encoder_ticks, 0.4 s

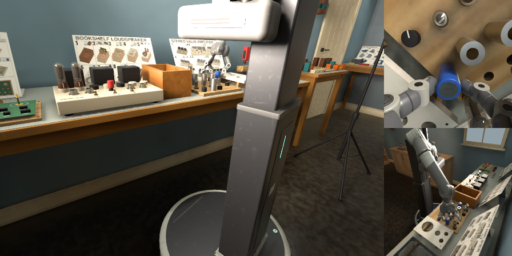R joints 79 58 35 94 -58 49 -65, 407 -477 902, 2 -1 -100, 87 49 1, 28, tips 0 -27 175, 30 99 175, 0 25 177, -30 100 174. Torso joints 886. Base. Camera -289 625 1086, 57 -71 -41, -77 -64 4
2949,2710,2441,3112,1390,2603,1304,28,0,-27,175,30,99,175,0,25,177,-30,100,174,886,0,0,2048

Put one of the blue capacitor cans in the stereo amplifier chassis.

2952,2699,2445,3118,1395,2609,1299,13,0,-4,166,30,95,176,0,-11,162,-30,95,176,886,0,0,2048
